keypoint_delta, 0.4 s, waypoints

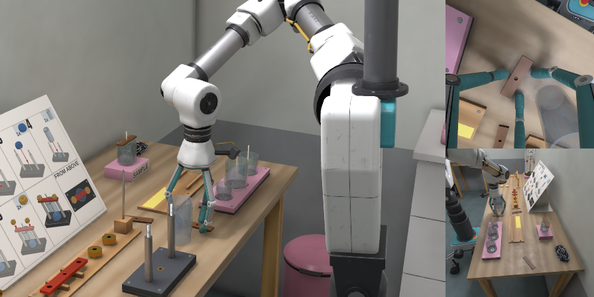R -40 742 1456, 0 100 0, -44 0 -90, 40, tips 0 -27 200, 23 13 200, -23 13 200. Base. Camera 755, 1 36 93, 100 -3 0

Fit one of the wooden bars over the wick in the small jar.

R500500500494500487506500513t500508500i493496500m507496500 B500500500
